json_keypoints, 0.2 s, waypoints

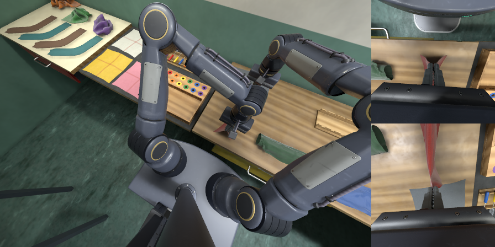R 520 -54 968, 0 0 -100, 6 100 0, 2. L 300 -34 930, 0 0 -100, 6 100 0, 3. Base. Head 30 66. Camera 25 29 1463, 35 20 -92, 50 -87 0
{"right": {"points": [520.0, -54.0, 1088.1, 519.5, -64.6, 968.1, 520.8, -42.9, 968.1]}, "left": {"points": [299.8, -34.1, 1050.4, 300.5, -23.2, 930.4, 299.1, -45.6, 930.4]}, "base": [0.0, 0.0, 0.000], "head": [0.519, 1.154]}

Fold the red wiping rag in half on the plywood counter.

{"right": {"points": [519.8, -53.9, 1088.1, 519.5, -65.1, 968.1, 520.8, -42.4, 968.1]}, "left": {"points": [296.7, -36.7, 1071.9, 297.1, -27.0, 951.9, 295.8, -46.9, 951.9]}, "base": [0.1, 0.1, 0.000]}
